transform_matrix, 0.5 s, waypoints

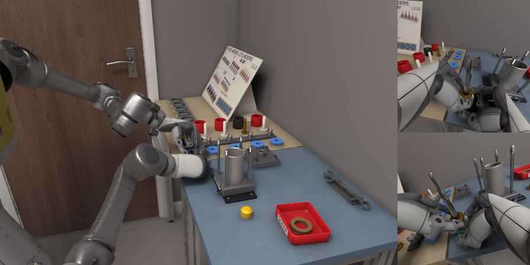R 618 51 16, 31 75 -59, 93 -38 0, 27, tips 14 20 134, 17 77 135, 7 48 68, -11 47 60. L 617 60 51, 27 -55 -79, -90 -44 0, 16, tips 15 -27 134, 16 -72 135, 7 -47 77, -11 -43 68. Base. Camera 444 -740 500, 21 89 -42, 97 -24 -2
right matrix: 0.223 0.925 0.306 0.618 0.543 -0.379 0.749 0.051 0.809 -0.001 -0.587 0.016; gripper: 0.027; thumb: 0.014 0.020 0.134; index: 0.017 0.077 0.135; middle: 0.007 0.048 0.068; ring: -0.011 0.047 0.060
left matrix: 0.346 -0.898 0.271 0.617 -0.707 -0.440 -0.554 0.060 0.617 0.000 -0.787 0.051; gripper: 0.016; thumb: 0.015 -0.027 0.134; index: 0.016 -0.072 0.135; middle: 0.007 -0.047 0.077; ring: -0.011 -0.043 0.068
base: 0.000 0.000 0.000

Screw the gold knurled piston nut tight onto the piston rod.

right matrix: 0.230 0.924 0.305 0.618 0.554 -0.382 0.739 0.051 0.800 -0.001 -0.600 0.015; gripper: 0.012; thumb: 0.017 0.046 0.128; index: 0.020 0.051 0.127
left matrix: 0.003 -1.000 0.002 0.619 -0.790 -0.004 -0.613 0.059 0.613 0.001 -0.790 0.050; gripper: 0.001; thumb: 0.015 -0.039 0.131; index: 0.018 -0.060 0.132; middle: 0.007 -0.047 0.072; ring: -0.011 -0.044 0.063
